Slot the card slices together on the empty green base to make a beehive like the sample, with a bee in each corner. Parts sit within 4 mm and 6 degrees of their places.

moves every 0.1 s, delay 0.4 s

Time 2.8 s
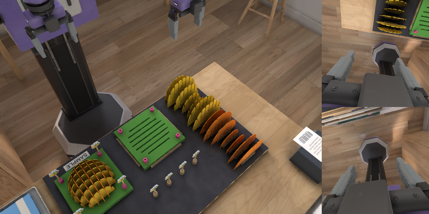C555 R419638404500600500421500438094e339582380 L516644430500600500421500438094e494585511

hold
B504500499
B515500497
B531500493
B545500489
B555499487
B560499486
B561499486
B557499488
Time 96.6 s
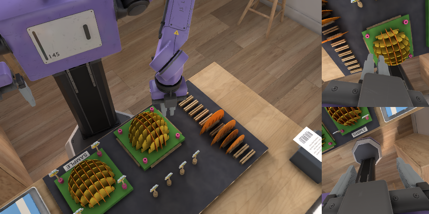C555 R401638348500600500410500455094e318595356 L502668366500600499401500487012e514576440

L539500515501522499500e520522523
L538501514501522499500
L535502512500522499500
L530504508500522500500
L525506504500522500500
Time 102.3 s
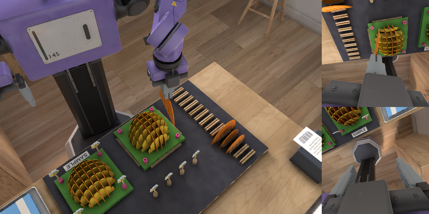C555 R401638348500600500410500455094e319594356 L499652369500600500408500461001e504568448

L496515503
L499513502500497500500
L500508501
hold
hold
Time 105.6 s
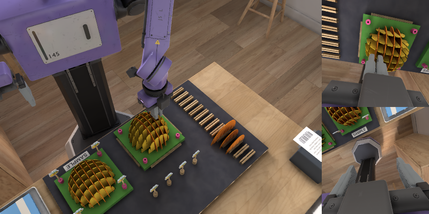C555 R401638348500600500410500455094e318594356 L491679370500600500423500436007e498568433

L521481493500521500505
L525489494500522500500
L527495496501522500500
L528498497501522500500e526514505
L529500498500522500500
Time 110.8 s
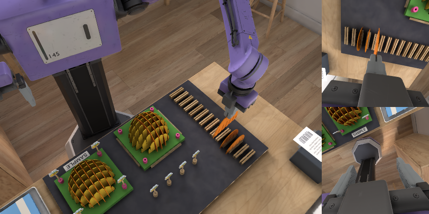C555 R401638348500600500410500455094e318594356 L547671366500600499431500572001e533595446

L462482495500478501500
L461484494500478501500
L461487494501478500500
L460489493500478500500e478481491
L460491493500478500500e478483491
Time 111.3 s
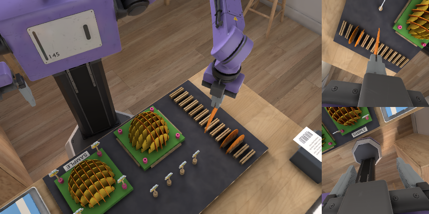C555 R401638348500600500410500455094e319594356 L532658366500600500410500543001e524583447

L460493492500478501500
L460495493500478501500
L460497492500478501500
L460499493500478500500
L460500493500478500500
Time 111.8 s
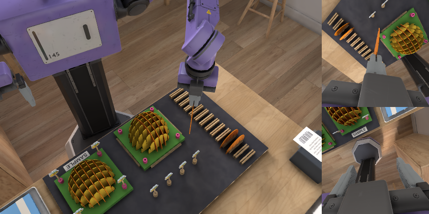C555 R401638348500600500410500455094e319594356 L515652363500600500401500510001e514575443

L460499493500478500500
L461500493500478500500e473491490
L462500494500478501500
L464502496500478501500
L467505498500478501500
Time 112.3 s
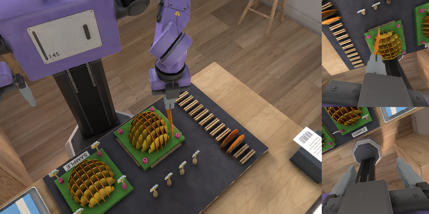C555 R401638348500600500410500455094e319594356 L499651360500600500402500480001e503569439

L473510501500481500500
L481515503500484500500
L490517503499490500500
L496517503
L500513501500498500500
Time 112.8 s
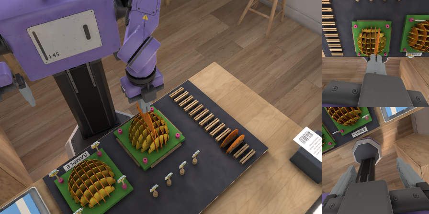C555 R401638348500600500410500455094e319594356 L483652357500600500414500448001e491566435

hold
L500503500
hold
hold
hold
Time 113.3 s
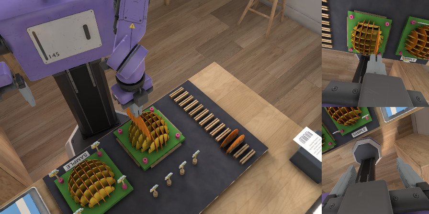C555 R401638348500600500410500455094e318594356 L478659358500600500423500436001e486565432

L500502500
L500505500
L500509500
L500513500
L501518500
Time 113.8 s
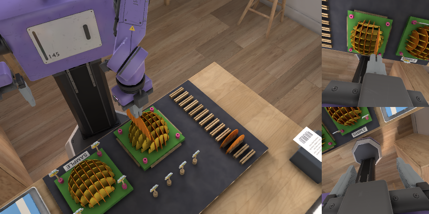C555 R401638348500600500410500455094e318594356 L478660358500600500424500436001e486565432

L501522500
L500525500
L500526500
L500526500
L500525500
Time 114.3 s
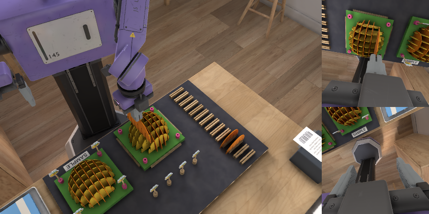C555 R401638348500600500410500455094e318595356 L478665358500600500424500436001e486566430

L500520500
L500514500
L500507500
hold
hold
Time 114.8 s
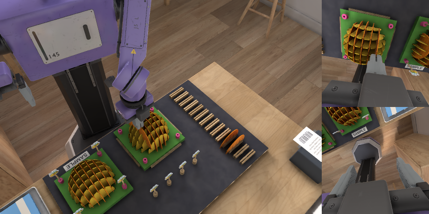C555 R401638348500600500410500455094e318594356 L478677358500600500423500436001e485569423

hold
L500500500499500500510
L500500500499500500507
hold
hold
L500496500
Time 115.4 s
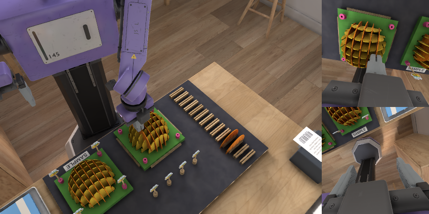C555 R401638348500600500410500455094e318594356 L478679358500600500423500436001e485570422

L500491500500501500500e505498505
L504486499500504500500
L510485497500509500500
L520485497500514500500
L529487499501518500500
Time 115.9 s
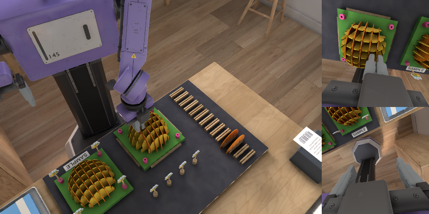C555 R401638348500600500410500455094e318594356 L478678358500600499423500436007e485569423

L537489501501521500505
L540491503500522500500
L542492504500522500500
L543493505500522500500
L543495505500523500500
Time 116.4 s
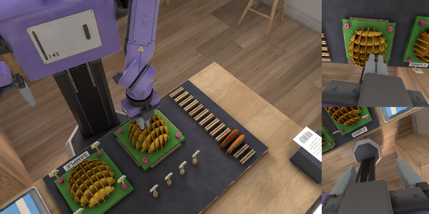C555 R401638348500600500410500455094e318594356 L483673357500600499415500448007e492569426

L543496505500523500500
L543498505500522499500e531515514
L543500505500522499500
L543502505500522499500
L542504505500522500500
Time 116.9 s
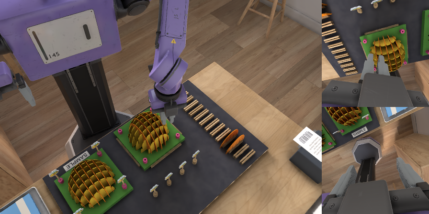C555 R401638348500600500410500455094e318594356 L502669359499600500402499479012e505573432

L542506505500522500500
L541508504500522500500
L541510503500523499500
L540512503500523499500
L539513502500522499500
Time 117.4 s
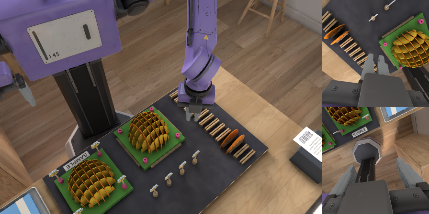C555 R401638348500600500410500455094e318594356 L522669361499600500401499517012e520582439

L538514501500522500500
L535516499500522500500e516524499
L533518497500522499500e515525496
L527520494499521499500e511522493
L520521491500518499500e507520489
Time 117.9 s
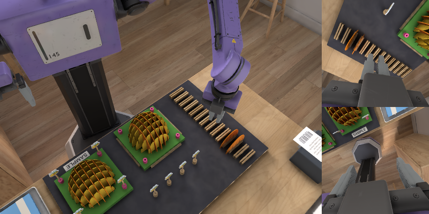C555 R401638348500600500410500455094e318594356 L540674363500600500413500549012e529591440

L511520492500514500500e504516489
L505517494
L502512497
hold
L500502500499500500500
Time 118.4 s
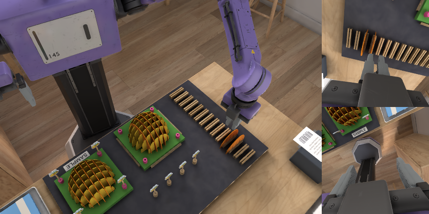C555 R401638348500600500410500455094e318594356 L552682361500600500431500572012e533599438

hold
hold
hold
L500505501
L500509501500500499500
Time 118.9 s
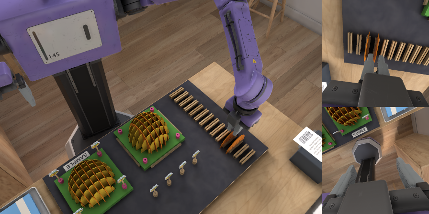C555 R401638348500600500410500455094e318595356 L553687360500600500436500577012e534602436

L500513502
L500511501
L500509500
L500505500
hold
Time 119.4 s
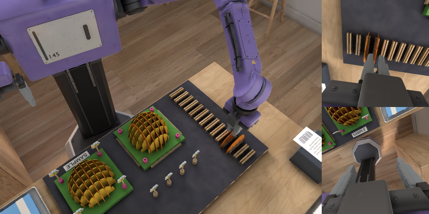C555 R401638348500600500410500455094e318595356 L553689360500600500436500577012e534603435

hold
hold
L500500500500500500488
hold
hold
hold
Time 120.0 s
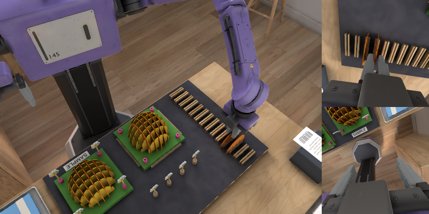C555 R401638348500600500410500455094e318595356 L553692360500600500436500577012e534604435

L500496500
L500489500
L499475500
L498460501500498500500
L491449502500494500500
L481447502500487500500e490474512
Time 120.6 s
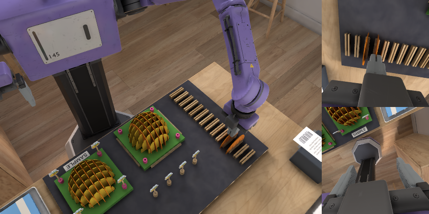C555 R401638348500600500410500455094e318595356 L553691360500600500436500577001e534603435

L471452502500482500500e487473510
L465459501501479500500e485473507
L463467501501477501500
L463473501501477501500
L463478501500477501500
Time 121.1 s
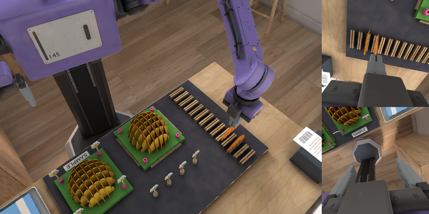C555 R401638348500600500410500455094e319594356 L550673361501600499429501570001e530593440

L463481501500477500500
L464484502500477500500
L464486502500477501500
L465489502500477501500
L466493503500477501500
